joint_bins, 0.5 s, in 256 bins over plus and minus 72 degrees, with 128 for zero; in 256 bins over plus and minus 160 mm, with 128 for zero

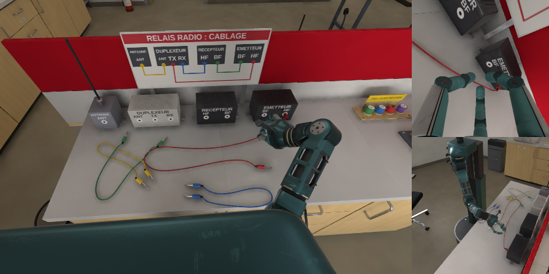R joints -53 37 84 49 -110 28, 310 547 87, 1 82 -58, 87 27 41, 23, tips 0 -20 153, 17 10 153, -17 10 153. Torso joints 626. Base. Head 86 52. Camera 35 75 653, 4 61 -79, 100 -7 0

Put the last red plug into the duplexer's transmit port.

113 107 173 105 141 183 40 128 128 128 128 128 128 128 128 128 128 128 128 128 128 128
